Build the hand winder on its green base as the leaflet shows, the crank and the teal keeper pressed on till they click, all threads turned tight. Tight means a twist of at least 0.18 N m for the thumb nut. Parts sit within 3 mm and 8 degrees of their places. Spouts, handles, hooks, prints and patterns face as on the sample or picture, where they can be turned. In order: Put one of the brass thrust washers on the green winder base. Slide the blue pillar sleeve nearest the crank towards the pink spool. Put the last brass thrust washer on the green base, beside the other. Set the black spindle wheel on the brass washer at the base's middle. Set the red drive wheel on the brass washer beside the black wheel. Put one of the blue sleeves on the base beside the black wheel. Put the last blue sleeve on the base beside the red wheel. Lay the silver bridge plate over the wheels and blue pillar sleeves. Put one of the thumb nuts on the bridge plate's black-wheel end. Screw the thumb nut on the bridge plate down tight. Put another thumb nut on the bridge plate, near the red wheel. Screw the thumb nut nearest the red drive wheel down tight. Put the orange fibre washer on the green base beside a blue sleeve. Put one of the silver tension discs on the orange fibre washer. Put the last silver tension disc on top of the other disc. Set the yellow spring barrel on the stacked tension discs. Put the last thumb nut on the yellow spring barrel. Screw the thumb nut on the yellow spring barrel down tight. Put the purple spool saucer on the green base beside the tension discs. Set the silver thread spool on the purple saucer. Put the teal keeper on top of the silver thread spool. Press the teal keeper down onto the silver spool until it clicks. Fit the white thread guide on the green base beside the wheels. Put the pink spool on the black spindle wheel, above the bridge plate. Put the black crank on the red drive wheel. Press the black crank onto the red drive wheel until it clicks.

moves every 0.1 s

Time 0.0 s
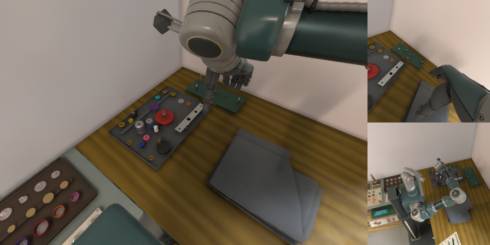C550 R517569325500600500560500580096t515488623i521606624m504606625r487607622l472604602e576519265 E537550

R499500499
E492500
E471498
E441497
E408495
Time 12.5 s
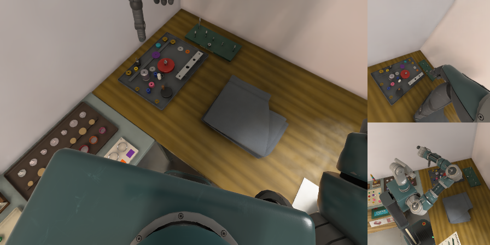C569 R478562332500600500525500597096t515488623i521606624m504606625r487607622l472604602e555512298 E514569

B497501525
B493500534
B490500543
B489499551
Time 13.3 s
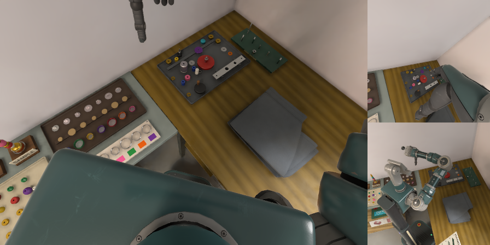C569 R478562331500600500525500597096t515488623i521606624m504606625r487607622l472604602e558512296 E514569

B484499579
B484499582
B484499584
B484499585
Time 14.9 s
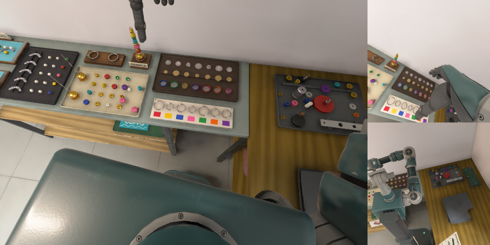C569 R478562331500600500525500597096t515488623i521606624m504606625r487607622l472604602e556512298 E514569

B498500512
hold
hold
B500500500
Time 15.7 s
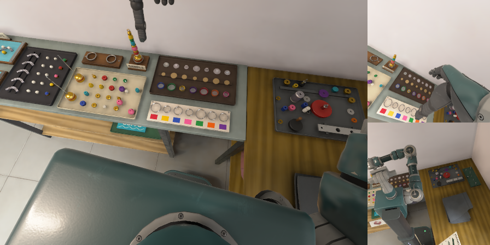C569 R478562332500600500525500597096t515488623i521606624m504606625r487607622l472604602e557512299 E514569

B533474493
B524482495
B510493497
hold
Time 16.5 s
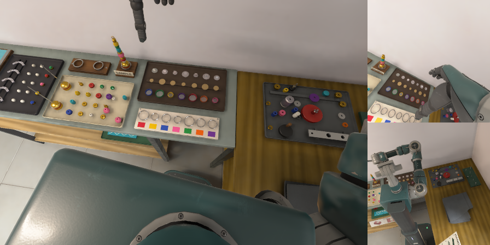C569 R478562331500600500525500597096t515488623i521606624m504606625r487607622l472604602e555512298 E514569

B505496499
B506495499
B506495499
B506495499
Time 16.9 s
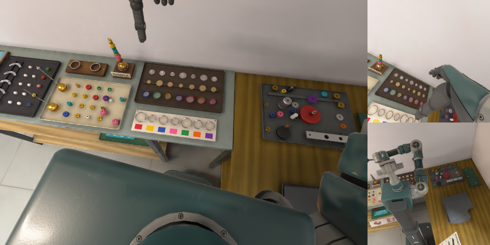C569 R478562331500600500525500597096t515488623i521606624m504606625r487607622l472604602e555512298 E514569

B507495498
B507495498
B508494498
B508494498
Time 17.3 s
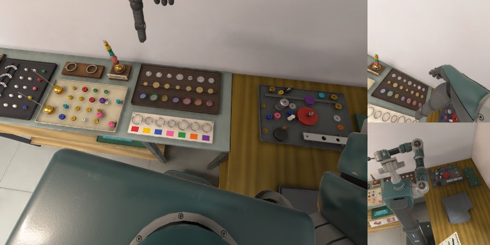C569 R478562331500600500525500597096t515488623i521606624m504606625r487607622l472604602e555512297 E514569

B508494498
B508494498
B509493498
B509493498
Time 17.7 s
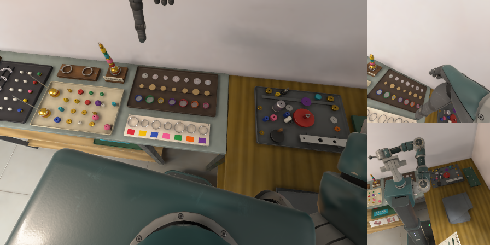C569 R478562331500600500525500597096t515488623i521606624m504606625r487607622l472604602e555512297 E514569

B509493498
B509493498
B509493498
B508493498
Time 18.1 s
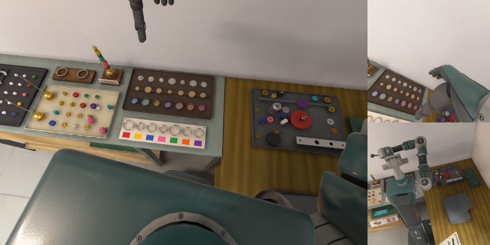C569 R478562331500600500525500597096t515488623i521606624m504606625r487607622l472604602e555512298 E514569

B508494498
B508494498
B508494498
B507494499
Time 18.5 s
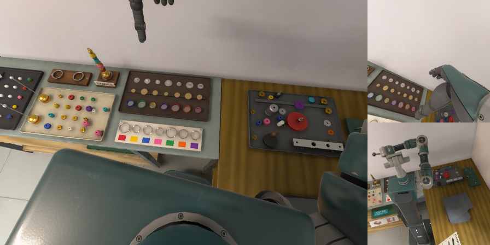C569 R478562331500600500525500597096t515488623i521606624m504606625r487607622l472604602e555512298 E514569

B507495499
B507495499
B506495498
B505496499
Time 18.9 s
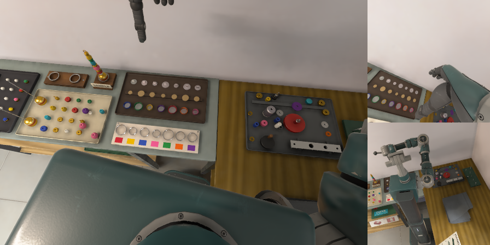C569 R478562331500600500525500597096t515488623i521606624m504606625r487607622l472604602e555512297 E514569

B504497499
B504497499
B503497499
B503498499
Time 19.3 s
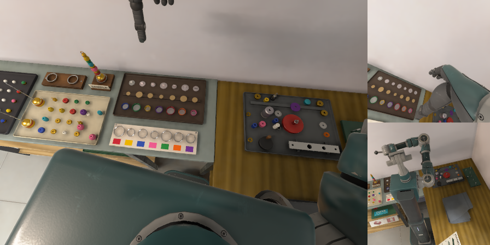C569 R478562331500600500525500597096t515488623i521606624m504606625r487607622l472604602e555512298 E514569

hold
hold
hold
hold
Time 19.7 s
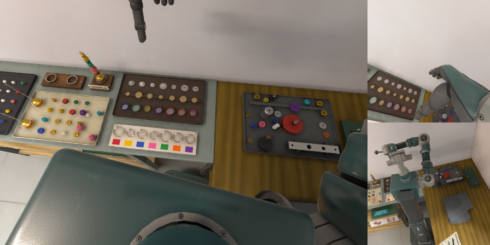C569 R478562331500600500525500597096t515488623i521606624m504606625r487607622l472604602e555512298 E514569

hold
hold
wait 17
R498501498499499501500
R498502498499497502500e504509503
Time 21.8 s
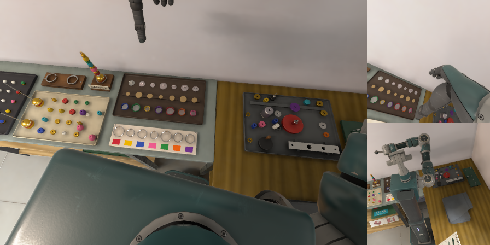C569 R478563331499600499524501597096t515488623i521606624m504606625r487607622l472604602e556512298 E514569

R497503498498495502500e507515505
R497503497498494503500e508519506
R497504497498493504500e510523506
R498504497497492505500e512529507
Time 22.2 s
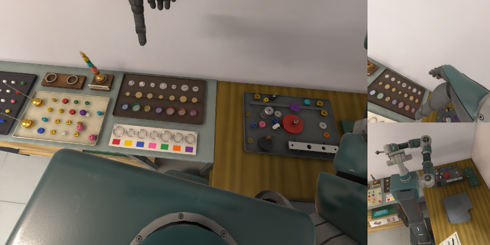C569 R477564330494600496515505599096t515488623i521606624m504606625r487607622l472604602e559519300 E514569

R499505498497492506500e515532506
R500505498497491507500e515536505
R502506499498491508500e517540503
R504506500499491509500e518545501
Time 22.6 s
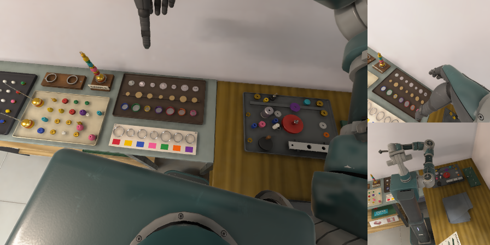C569 R477566330484598490501510600096t515488623i521606624m504606625r487607622l472604602e564534302 E514569

R507506502499492509500e517550499
R511507503500492509500
R515509505501493509500e517553491
R520511506502495509500e516559487
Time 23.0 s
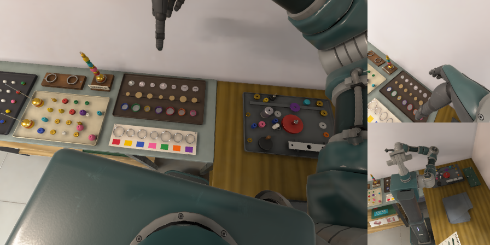C569 R482569331472595488489509599096t515488623i521606624m504606625r487607622l472604602e572553300 E514569

R524515508502497508500e513561483
R529516508503498507500e515556477
R533520507503499506500e514556472
R537523506504501504500e514552468
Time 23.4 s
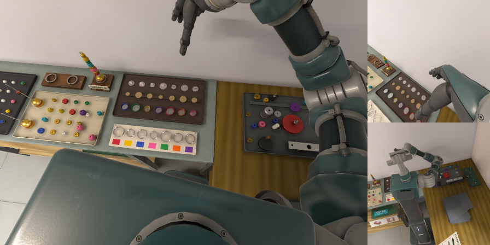C569 R495576335463592491486503599096t515488623i521606624m504606625r487607622l472604602e578578291 E514569

R540527505504503502500e512548465
R543529503504504500500e511545461
R545531500503505498500e510541458
R547533496503505496500e509537456
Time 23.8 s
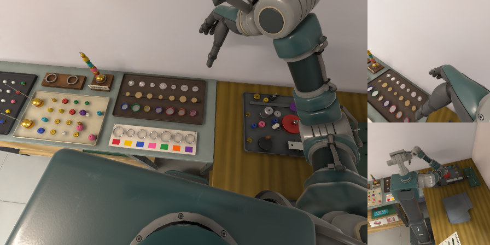C569 R514589336462593499492498600096t515488623i521606624m504606625r487607622l472604602e582597275 E514569

R548534493502506495500e508533454
R548533489502506493500e508528454
R547532486501505492500e507522455
R545531484500505491500e506518457
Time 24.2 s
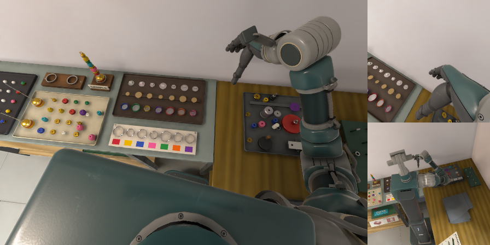C569 R532601333470595503499496600096t515488623i521606624m504606625r487607622l472604602e585609256 E514569

R542528482500505490500e505514459
R539525480499504489500e504510461
R536522479498503489500e504507464
R532519480498503490500e504505468
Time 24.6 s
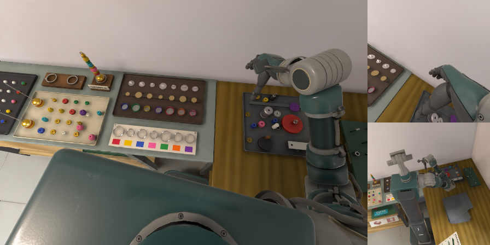C569 R552614324486599503505498600096t515488623i521606624m504606625r487607622l472604602e587614239 E514569

R528516481498503491500e504503471
R524513483498502492500e503501475
R520510485498501493500e502500480
R515507488499501494500e502500484
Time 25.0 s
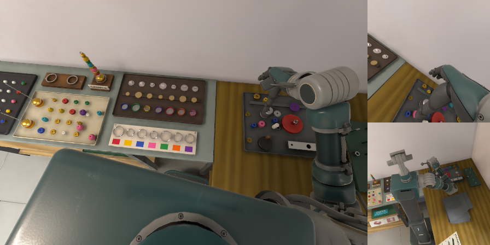C569 R563619317496600501508499600096t515488623i521606624m504606625r487607622l472604602e588615229 E514569

R510505491499501495500e502500489
R506503495e501499493
R502501497e501499496
Re501499498
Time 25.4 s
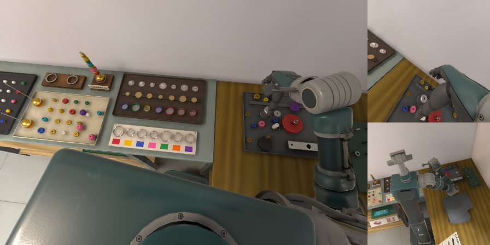C569 R565620315500600500508500600096t515488623i521606624m504606625r487607622l472604602e588615226 E514569

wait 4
R498499499
hold
hold
hold
Rm500497500
Ri498500500m500480498r500487501l500497502
Ri496500500m500453483r500460494l502476507
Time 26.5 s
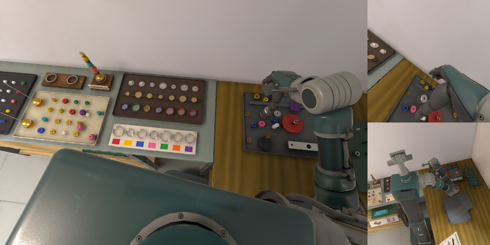C569 R565620315500600500508500600096t515488623i521606624m504601625r487604622l472604602e588615226 E514569

Ri495500500m502443459r502439468l506444494
Ri496500500m502459454r503448451l507438465
Rm502483466r502474452l505460454
Rr501494473l502489463
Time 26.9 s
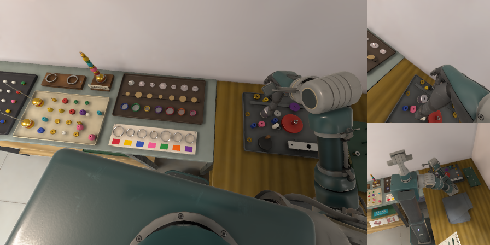C569 R565620315500600500508500600072t515488623i516605624m506544579r490540577l479538576e588615226 E514569

Rm500500495l500500487
Rl501500497
Rm500500499r500500499l501500498 E490497
Rl501500498 E466488
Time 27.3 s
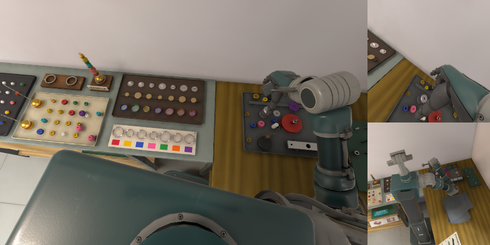C569 R565620316500600500508500600072t515488623i515605624m506544574r490540567l479538562e588615226 E514569

E432477
Rl500501499 E399465
E372456
E358451
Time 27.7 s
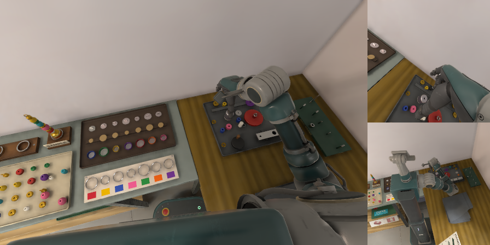C560 R523623334499600500465500594072t515488623i515605624m506544574r490540566l479539560e582618262 E489560

E357451
E371456
E396464
E432476
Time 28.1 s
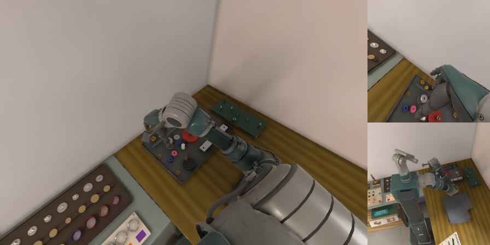C550 R467627331500600500423500564072t515488623i515605624m506544574r490540566l479539560e554622299 E459550

hold
hold
hold
hold
hold
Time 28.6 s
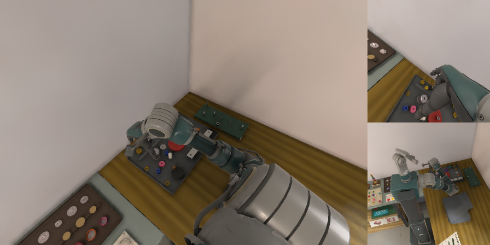C548 R458628328500600500418500557072t515488623i515605624m506544574r490540566l479539560e548623303 E454548

hold
R497501498t500501500i500495501
R495502499t500506502i500489502
R493503499501500499500t500511501i500484498
R494503499t500514501i500486495
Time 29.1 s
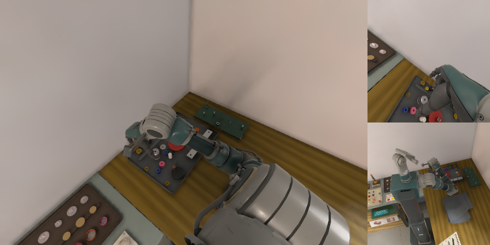C548 R456629328500600500418500557061t515493624i515594625m506544574r490540566l479539560e546623303 E454548

R496505499t500512498i500488488
R498508499t500509494i501489485
R499510499t500510487i501490488
R499511499t500511484i501490493
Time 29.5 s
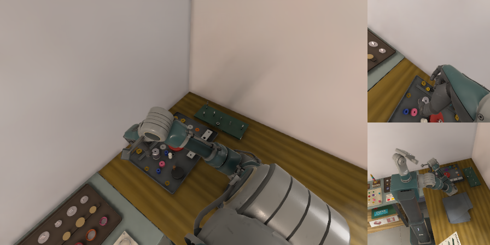C548 R455632328501600500418500557037t516508619i516577609m506544574r490540566l479539560e546624302 E454548

R500514498t501510487i501490498
R500517498t501512493i500495500
R500519499t501510498i500495500
R500521499t500504499
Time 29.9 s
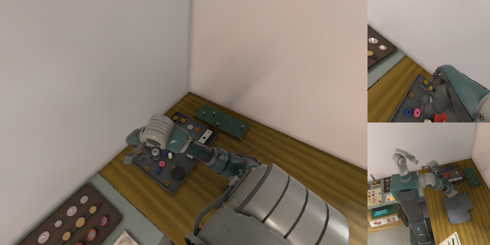C548 R455638328501600500418500557021t517520607i517569608m506544574r490540566l479539560e548625299 E454548

R500522499t500501500i500498500
R500522499i500499500
R500523499t501503500
R500523499t500501499i500497499
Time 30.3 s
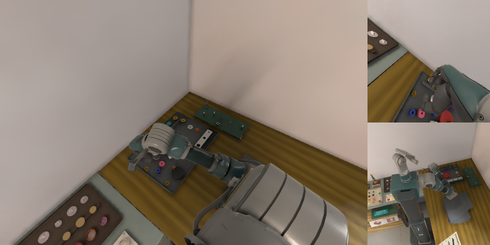C548 R455647328501600500418500557017t517523606i517567608m506544574r490540566l479539560e551626295 E454548

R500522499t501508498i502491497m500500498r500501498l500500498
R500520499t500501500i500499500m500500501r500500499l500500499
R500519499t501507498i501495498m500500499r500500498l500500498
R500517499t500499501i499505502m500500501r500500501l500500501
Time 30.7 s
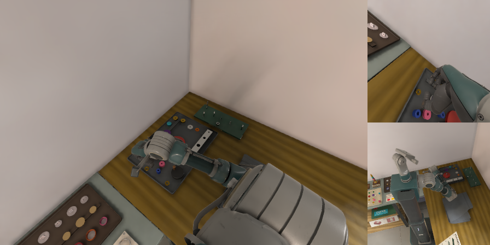C548 R455658328501600500418500557010t517528605i518563607m506543574r490540565l479539559e552628292 E454548

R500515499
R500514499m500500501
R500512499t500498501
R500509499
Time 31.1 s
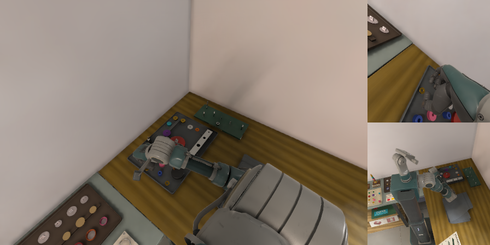C548 R455664328501600500418500557012t517528606i517567608m506543574r490540566l478539560e553628290 E454548

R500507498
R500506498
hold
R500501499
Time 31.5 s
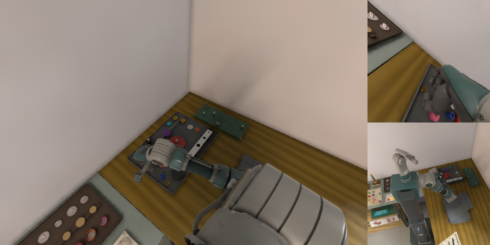C548 R455666328501600500418500557013t517527607i517567608m506543574r490540566l478539560e553629289 E454548

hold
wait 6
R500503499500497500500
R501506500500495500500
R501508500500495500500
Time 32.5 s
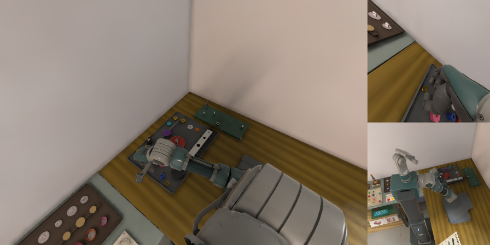C548 R455668328501600500416500554013t517527607i517567608m506543574r490540566l478539560e554628290 E454548

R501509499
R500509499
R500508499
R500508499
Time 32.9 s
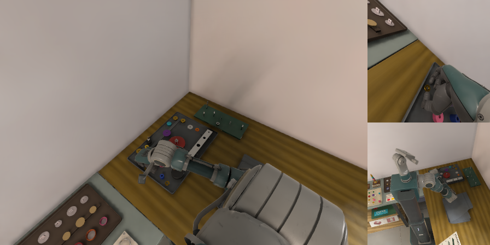C548 R455671329501600500415500552013t517527607i517567608m506543574r490540566l478539560e554628289 E454548

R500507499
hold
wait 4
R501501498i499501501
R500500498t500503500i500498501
